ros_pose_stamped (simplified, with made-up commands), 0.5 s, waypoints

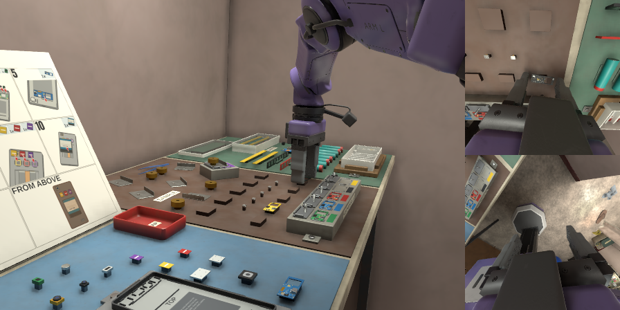R 338 -257 308, 0 0 -100, 0 -100 0, 94. L 604 -20 20, 0 0 -100, 42 -91 0, 56. Base. Camera -70 591 252, 83 -52 -21, -52 -85 3
right_pose: {position: {x: 0.3380, y: -0.2572, z: 0.3076}, orientation: {x: -1.000, y: -0.001, z: -0.001, w: 0.001}}
right_gripper: {position: 0.0940}
left_pose: {position: {x: 0.6044, y: -0.0204, z: 0.0200}, orientation: {x: 0.976, y: 0.216, z: 0.000, w: 0.001}}
left_gripper: {position: 0.0564}
base: {forward: 0.0000, left: 0.0000, turn_left: 0.000}

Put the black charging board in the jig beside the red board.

right_pose: {position: {x: 0.3375, y: -0.2566, z: 0.3075}, orientation: {x: -1.000, y: -0.001, z: -0.001, w: 0.000}}
left_pose: {position: {x: 0.6042, y: -0.0203, z: 0.0194}, orientation: {x: 0.977, y: 0.213, z: 0.000, w: 0.001}}
